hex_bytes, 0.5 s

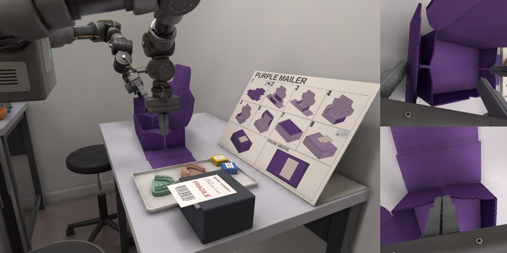R -90 263 797, 2 100 0, -92 2 -40, 1. L -178 207 1010, 54 78 -32, 14 -46 -88, 110. Base. Camera 330, 0 29 96, 100 0 0

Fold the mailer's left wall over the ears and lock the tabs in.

800800800800800800F1590C6AD60984D7F36375DF800800803
